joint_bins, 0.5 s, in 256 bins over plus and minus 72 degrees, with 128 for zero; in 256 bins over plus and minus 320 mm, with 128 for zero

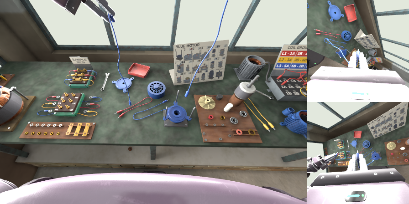R joints 164 32 -119 80 -76 55 -25, 491 -136 578, 40 38 -83, -5 -90 -44, 9. L joints 139 52 -99 103 -73 31 22, 512 139 445, 41 -45 -80, 60 -52 60, 9. Torso joints 637. Base. Head 2 55. Camera 127 3 589, 58 2 -82, 4 -100 0

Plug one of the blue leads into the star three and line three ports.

128 128 128 128 128 128 128 0 128 128 128 128 128 128 128 0 128 128 128 128 128 128
